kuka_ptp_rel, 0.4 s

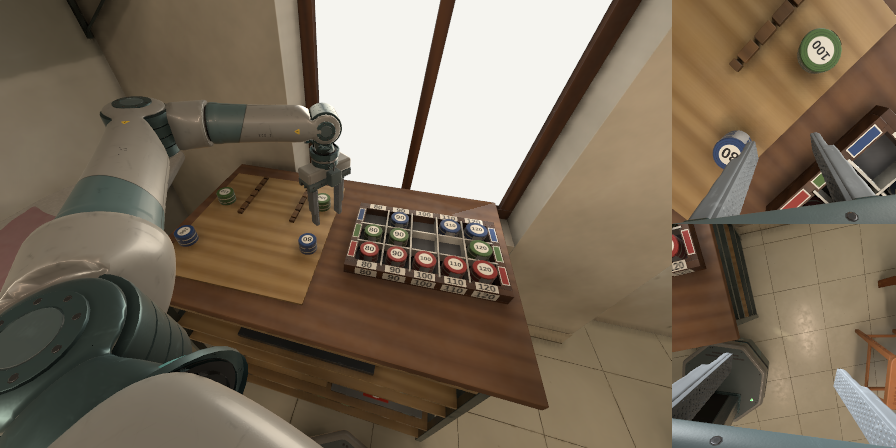R joints -25 130 34 119 -57 75 -135, 473 -338 284, 0 0 -100, 0 -100 0, 128. L joints 93 62 -97 107 -90 85 -61, 562 386 85, 0 -1 -100, 96 -27 0, 67. Torso joints 646. Base. Head 35 44. Camera 122 47 576, 59 41 -69, 57 -82 0

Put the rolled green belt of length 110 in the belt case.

R: PTP_REL {A1 -0.06, A2 0.03, A3 0.00, A4 -0.06, A5 0.00, A6 -0.02, A7 -0.03}
L: PTP_REL {A1 0.34, A2 8.48, A3 -0.23, A4 -4.93, A5 -0.19, A6 0.35, A7 -15.40}
